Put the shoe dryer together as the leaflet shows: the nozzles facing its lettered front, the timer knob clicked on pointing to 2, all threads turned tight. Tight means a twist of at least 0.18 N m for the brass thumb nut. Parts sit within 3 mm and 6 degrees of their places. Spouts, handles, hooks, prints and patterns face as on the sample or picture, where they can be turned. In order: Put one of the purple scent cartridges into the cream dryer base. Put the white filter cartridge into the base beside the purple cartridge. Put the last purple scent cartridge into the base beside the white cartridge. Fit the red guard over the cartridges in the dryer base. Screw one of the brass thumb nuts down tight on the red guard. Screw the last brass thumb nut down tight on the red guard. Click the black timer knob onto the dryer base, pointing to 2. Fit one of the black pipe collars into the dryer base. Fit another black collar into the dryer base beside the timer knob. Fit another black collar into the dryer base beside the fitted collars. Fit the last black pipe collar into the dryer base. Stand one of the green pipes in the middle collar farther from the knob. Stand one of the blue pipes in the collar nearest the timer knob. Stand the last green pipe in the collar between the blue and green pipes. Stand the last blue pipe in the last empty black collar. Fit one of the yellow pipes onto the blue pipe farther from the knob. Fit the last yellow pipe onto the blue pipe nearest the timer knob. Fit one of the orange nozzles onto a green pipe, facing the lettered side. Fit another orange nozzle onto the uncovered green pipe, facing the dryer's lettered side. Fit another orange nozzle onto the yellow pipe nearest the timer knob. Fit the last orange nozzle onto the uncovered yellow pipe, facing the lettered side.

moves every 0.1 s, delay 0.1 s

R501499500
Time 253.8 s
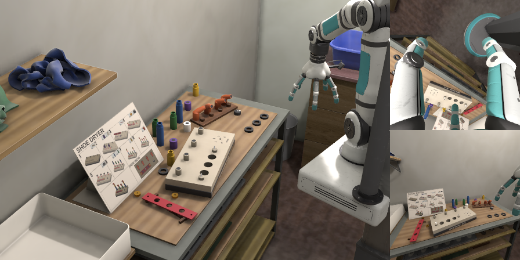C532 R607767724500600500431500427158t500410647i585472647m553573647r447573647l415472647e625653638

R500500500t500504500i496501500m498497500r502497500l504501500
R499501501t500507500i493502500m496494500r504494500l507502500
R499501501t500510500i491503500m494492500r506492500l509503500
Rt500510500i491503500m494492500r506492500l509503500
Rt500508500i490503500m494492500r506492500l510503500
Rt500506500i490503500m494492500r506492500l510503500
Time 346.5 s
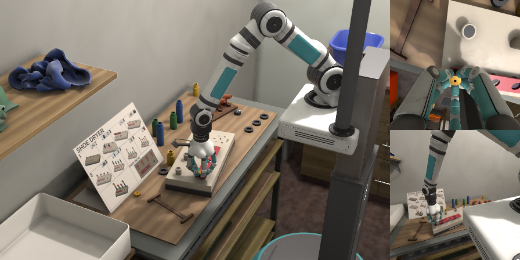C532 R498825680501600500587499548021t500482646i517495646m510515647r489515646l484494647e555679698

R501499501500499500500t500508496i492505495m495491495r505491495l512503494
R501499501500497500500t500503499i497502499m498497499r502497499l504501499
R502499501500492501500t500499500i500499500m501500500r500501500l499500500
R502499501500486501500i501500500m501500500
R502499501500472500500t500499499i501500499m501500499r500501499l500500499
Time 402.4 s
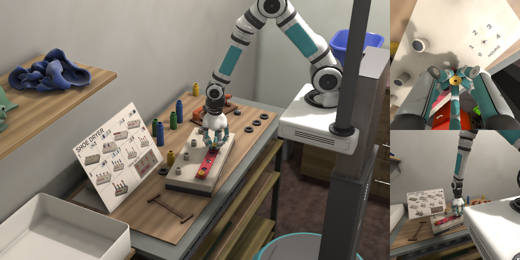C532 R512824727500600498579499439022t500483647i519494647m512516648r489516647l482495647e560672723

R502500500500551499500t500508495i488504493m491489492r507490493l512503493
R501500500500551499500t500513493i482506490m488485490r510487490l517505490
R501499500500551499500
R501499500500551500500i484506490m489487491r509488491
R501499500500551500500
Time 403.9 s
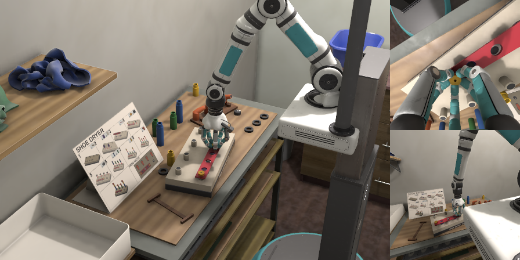C532 R513825727501600499409501541019t500483646i517493646m511514646r489514646l483495646e560672723

R500499500500551500500
R500498500500551500500
R500498501500551500500
R500499501500551500500
R500499501500551499500i485506491l517502491
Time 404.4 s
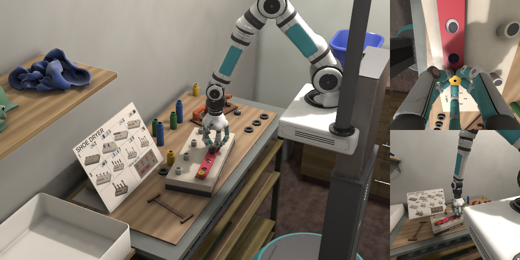C532 R513825727500600499483501598019t500483646i517493646m511514646r489514646l483495646e560672723

R500498501500551499500
R500498501500551500500
R500499501500551500500
R500499501500551500500
R500498501500551499500
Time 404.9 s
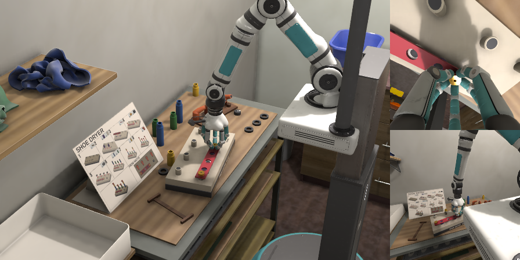C532 R513825727501600498572501570019t500483646i517494646m511514646r489514646l483494646e560672723

R501498501500551499500
R501499501500537500500
R501499500500516500500
R501498500500504500500
Rt500510494i487504493m492489493r510492493l514503492
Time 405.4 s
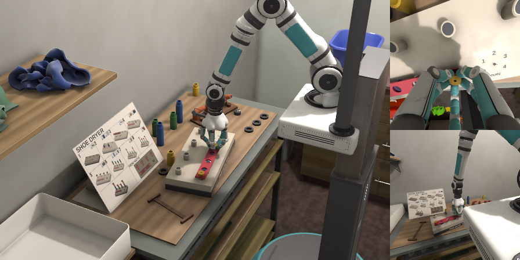C532 R513825727500600498600500504019t500483646i517494646m511514646r489514646l483494646e560672723

Rt500508496i490503495m494492495r508494495l512502494
R501498501500499500500t500504498i495502498m497496498r504497498l506501497
R501499501500497500500t500500501i499500500m500499500r500499500l500499500
R501499501500494501500t500499500i500500499m500500499r499500500
R501499501500490501500i500500499m500500499l500500499
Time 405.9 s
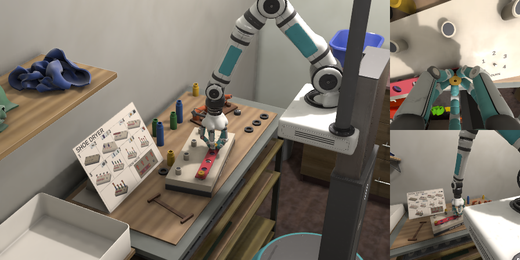C532 R513825727501600498600500507022t500482647i518494647m511516647r488515647l482494647e560672723

R501499500500478501500t500499499i501500499m501500499r500500499l500500499
R501499500500462501500t500499500i501499500m501501500r500501500l499500500
R501499501500452501500t500494500i505498500m503503500r499505499l495499500
R501499501500449501500t500495500i504499500m504504500r499506499
R501499501500449501500m502502500
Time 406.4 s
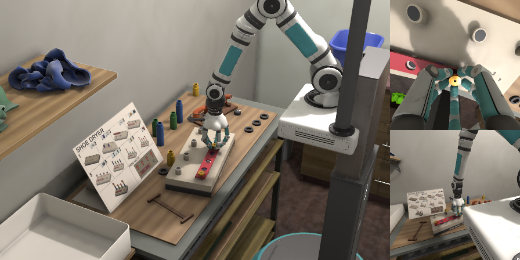C532 R512825727500600498576501565029t500478647i521493646m513518646r486518646l479493646e560672723

R502499500500449501500r499502500
R502499500500449501500r500500501
R501499500500449501500i500500501
R501499500500449501500
R501499501500449501500
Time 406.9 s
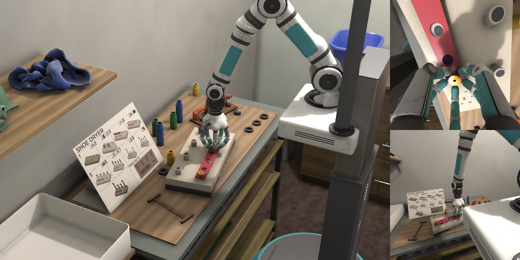C532 R512825727500600499489501599033t500476647i523492647m515520646r485520647l476492646e560672723

R501499501500449501500
R501499501500449501500
R501499500500449500500
R502499500500449500500
R502499500499449501500
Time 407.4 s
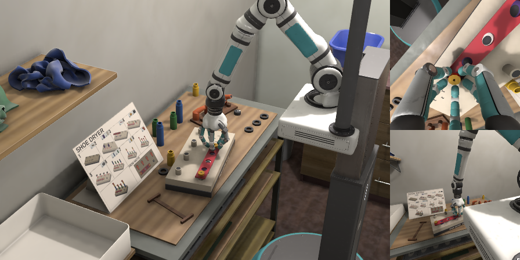C532 R512825727500600499411501546033t500476647i523492647m515520646r486520647l476492646e560672723

R502499501499449501500
R501499501500449501500
R501500500500449501500
R501500500500448501500
R501499500500448501500
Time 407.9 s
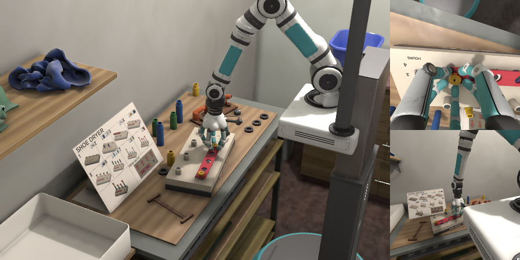C532 R513825727500600498412499452033t500476647i523492647m515520646r486520647l476492646e560672723

R501499500500449501500
R501499501500449502500
R502499501500449501500
R502499500500449501500
R501499500500449501500
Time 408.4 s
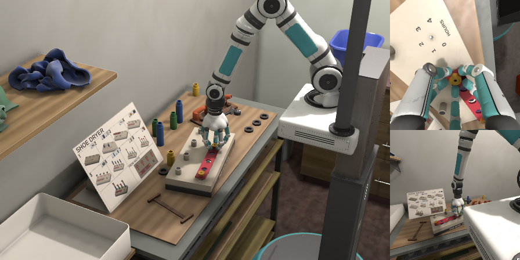C532 R513825727500600498491498400033t500476647i523492647m515520646r486520647l476492646e560672723

R501499501500449501500
R501499501499449501500
R501499500499449501500
R501499500500449501500
R502499500500456501500
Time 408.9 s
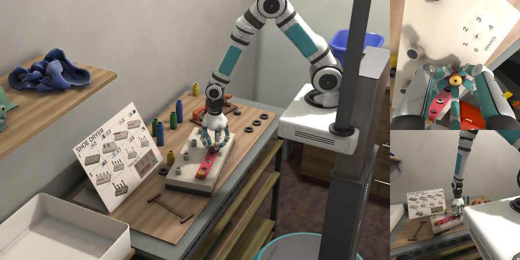C532 R512825727500600498578498437033t500476647i523492647m515520646r486520647l476492646e560672723

R502499500500475501500
hold
hold
R501499501500502500500t500501500i499501500r500499500
R501499501500505500500t500504500i495502500m498497500r502496500l503501500
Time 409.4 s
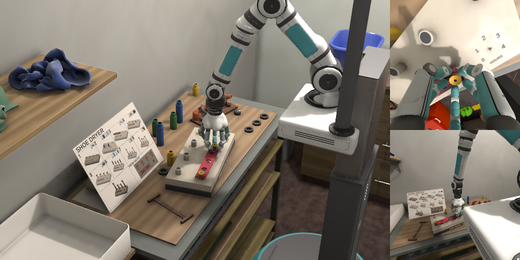C532 R513825727500600498593499464033t500476647i523492647m515520646r486520647l476492646e560672723

R501499501500510500500t500505500i494502500m497496500r503496500l504501500
R501499500500516500500t500505500i494502499r503496500l504501500
R501499500500530500500t500505500i494502499m497496500r503496500l504502500
R502499500500544499500t500505500i499500499m497496500r503495500l504502500
R502499500500550499500t500501500i499501499m499500500r500499500l504502500
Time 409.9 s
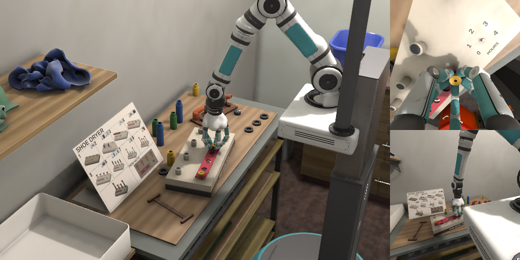C532 R513825727500600498573499432023t500482647i518493648m512516647r489516647l481494647e560672723

R501500500500550499500t500502499i496503498m497498498r502497498l502500499
R501500500500550499500t500507496i489505495m493492495r506492495l508502496
R501500500500551499500t500512494i483507491m490487491r510487491l513504492
R501499500500551499500t500513493i481507489m488485490r511485490l515505491
R501499500500551499500m489486490
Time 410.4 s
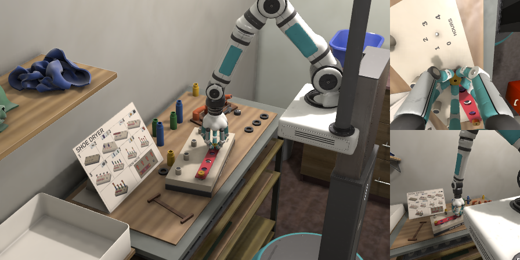C532 R513825727500600498485498401020t500483647i517493647m512514646r489514647l483494646e560672723

R501499500500551500500
R500499500500551500500i483508490m489487491
R500499500500551499500
R500499500500551499500
R500499500500551499500
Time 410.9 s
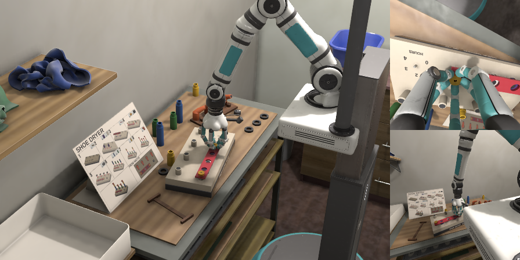C532 R513825727500600498410499457019t500483647i517492647m512514646r489514647l483495646e560672723

R500499500500551499500
R500499500500551500500
R500499500500551500500
R500499500500551499500i483509490r511487491l515503492
R500499500500551499500
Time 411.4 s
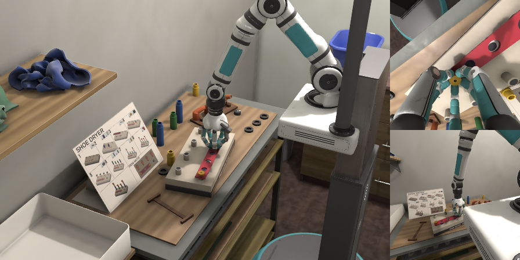C532 R513825727500600498414501550019t500483647i517493647m511514646r489514647l483495646e560672723

R500499501500550500500
R500499501500550500500
R500499501500551499500
R500499501500551499500
R500499501500551500500
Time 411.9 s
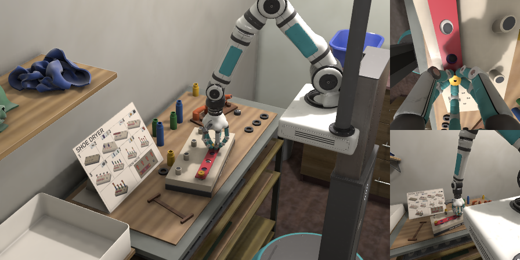C532 R513825727501600498492502600019t500483647i517493647m511514646r489514647l483494646e560672723

R500499501500551500500
R500499501500551499500
R501499501500551499500t500513493m490487491r512487490l515505491
R501499501500551499500
R501499501500551499500
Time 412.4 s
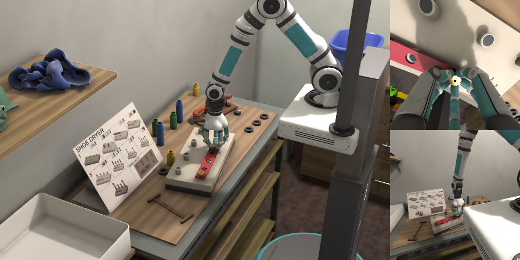C532 R513825727501600498578501562019t500483647i516493647m511514646r489514647l483494646e560672723

R501499501500551500500
R501499501500537500500
R501499500500516500500
R501499500500504500500t500511495i486507492m492488493r511489492l513503493
Rt500509495i488507493m493490494r510491493l511502494
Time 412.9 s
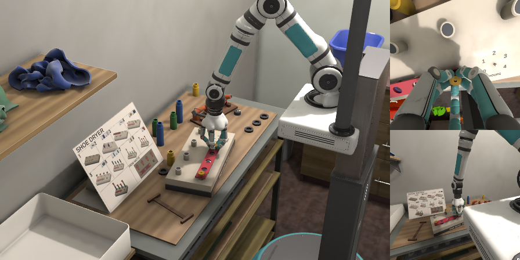C532 R512825727500600498600500504019t500484646i516493647m511515646r489515647l483495646e560672723

Rt500508496i489506494r509491494l510502495
R502499501500499500500t500504498i494503497m497495497r504495497l505501497
R502499501500497500500t500500499i499500500m500499500r500499500l500501500
R502499500500494500500t500499500i500499500m500501500r500500499l499500500
R501499500500490500500i500500499r500501500
R501499501500478501500t500500499i501500499m501500499
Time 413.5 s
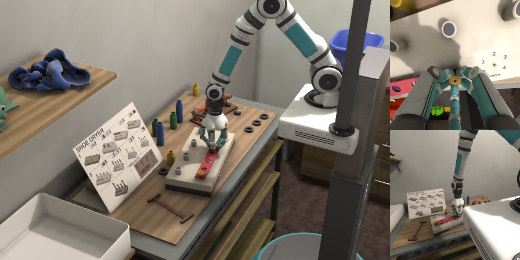C532 R513825727501600498600500508023t500482647i518493648m512516647r488516647l481494647e560672723

R501499501499462501500t500499499m501501499r500501499l499500499
R502499500499452501500t500494500i505498500m504504500r498505500l495498500
R502499500500449501500t500493500i505499500r498506499l494498500
R501499501500449501500t500495500m502503500l496499500
R501499501500449501500m500501500r500501500l499500500
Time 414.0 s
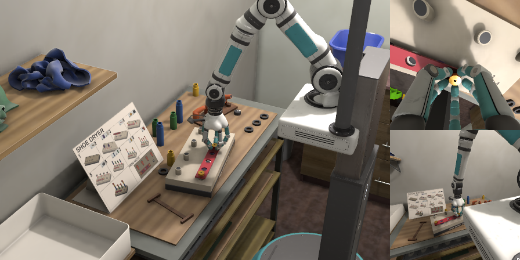C532 R513825727501600498570501572032t500477647i522492647m515519647r486520647l477493646e560672723

R501499500500449501500r500499500
R501499500499448501500
R501499500499449501500t500501500
R502500501500449501500
R502499501500449501500
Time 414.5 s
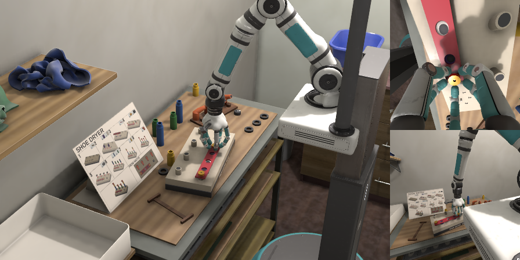C532 R512825727501600498480502598034t500475646i523492647m515520647r485520647l476493646e560672723

R501499500500449501500
R501499500500449501500
R501499500499449501500
R501499501499449501500
R501499501500449501500
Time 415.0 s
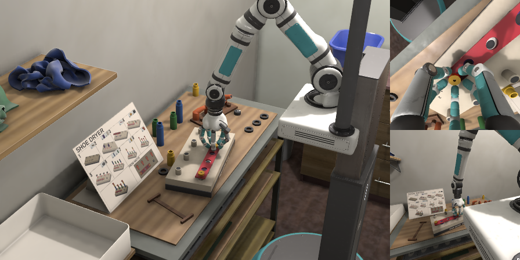C532 R513825727500600498407501538034t500476646i523492647m515520647r485520646l476493646e560672723

R501499500500449501500
R501499500500449501500
R502499501500449501500
R502499501500448501500
R501499500499449501500
